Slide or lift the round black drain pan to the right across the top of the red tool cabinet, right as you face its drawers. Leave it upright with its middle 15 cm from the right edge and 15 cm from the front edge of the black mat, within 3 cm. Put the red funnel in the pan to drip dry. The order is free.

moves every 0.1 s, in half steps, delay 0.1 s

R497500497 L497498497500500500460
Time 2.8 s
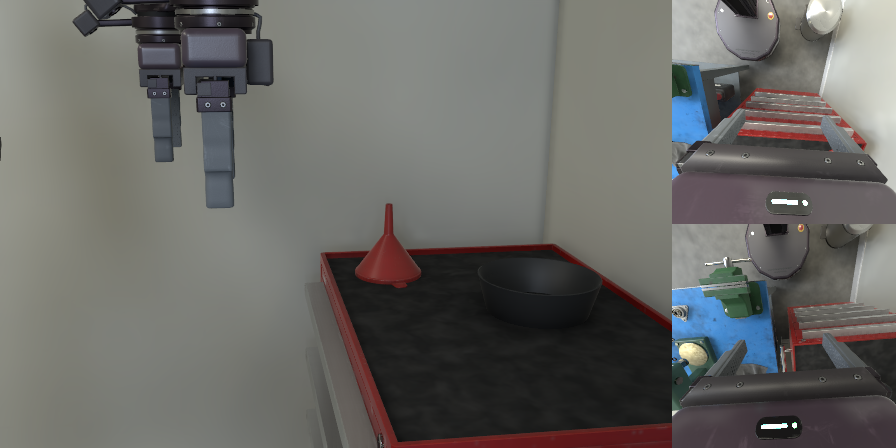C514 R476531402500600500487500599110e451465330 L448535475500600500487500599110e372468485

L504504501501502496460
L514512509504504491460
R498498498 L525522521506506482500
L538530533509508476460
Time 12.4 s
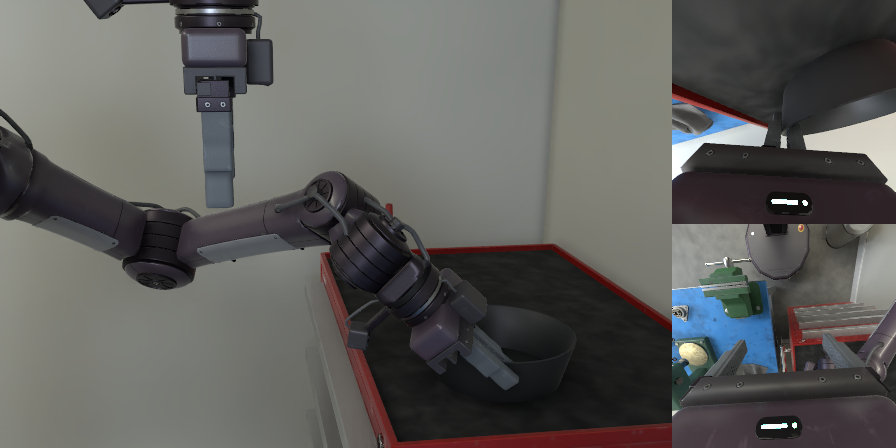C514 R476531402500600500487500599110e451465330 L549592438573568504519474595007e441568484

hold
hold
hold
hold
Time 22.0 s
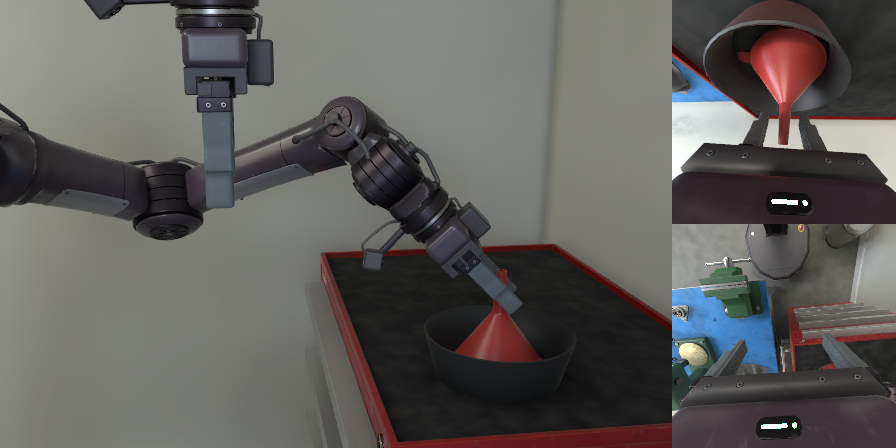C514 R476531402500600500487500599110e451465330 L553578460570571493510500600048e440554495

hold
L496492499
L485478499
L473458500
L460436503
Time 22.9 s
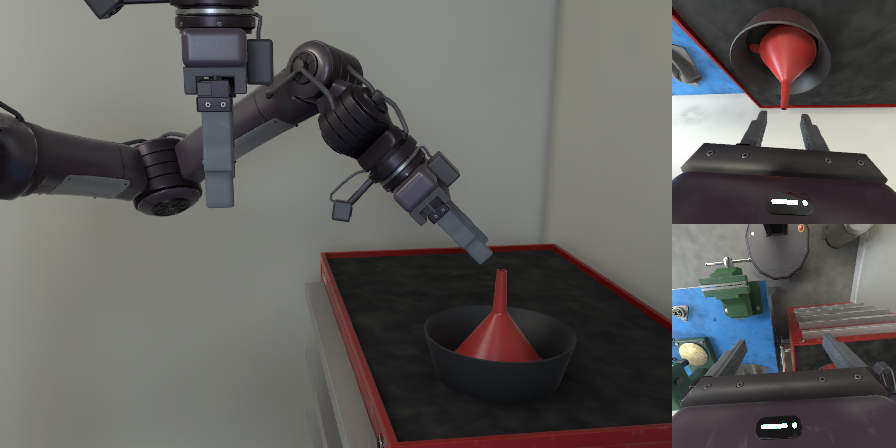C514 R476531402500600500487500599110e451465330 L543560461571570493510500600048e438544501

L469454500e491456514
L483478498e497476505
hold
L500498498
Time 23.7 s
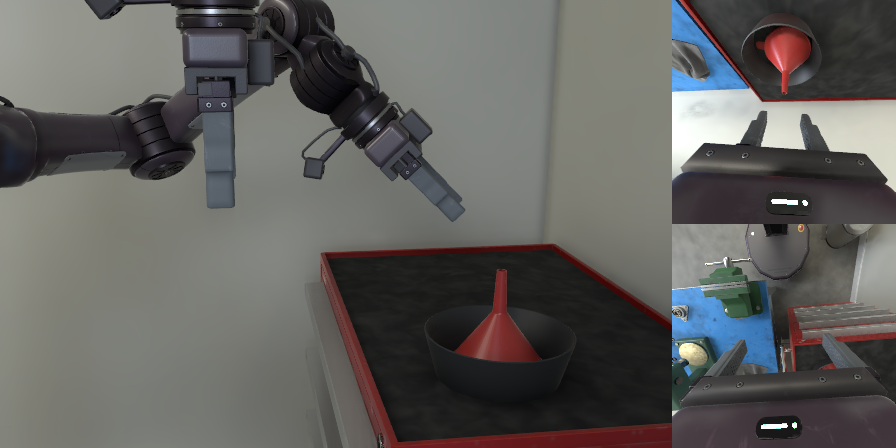C514 R476531402500600500487500599110e451465330 L536550462571571493510500600048e435535505

hold
hold
hold
hold
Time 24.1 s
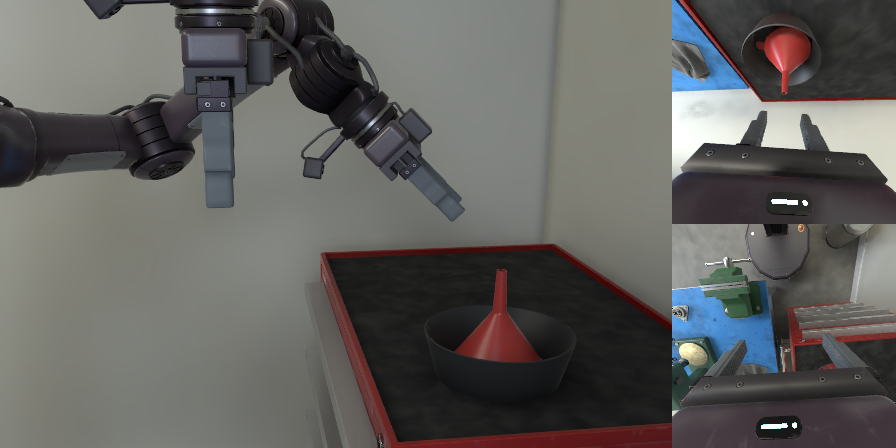C514 R476531402500600500487500599110e451465330 L536550462571571493510500600048e435535505

hold
hold
hold
hold
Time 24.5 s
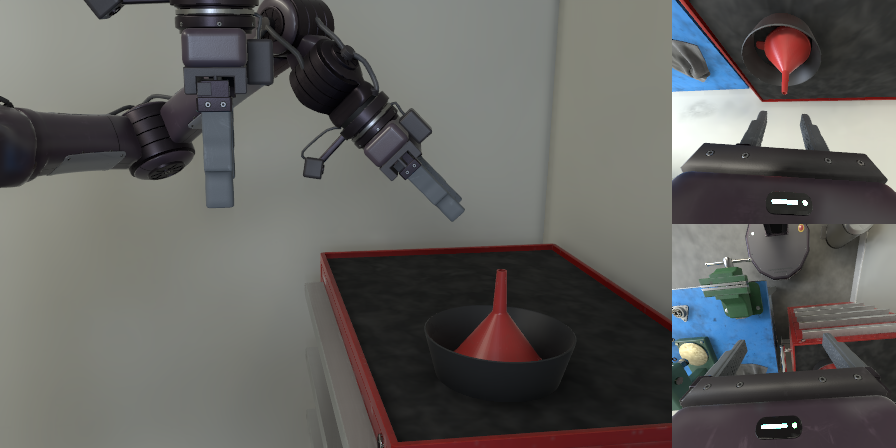C514 R476531402500600500487500599110e451465330 L536550462571571493510500600048e435535505

done
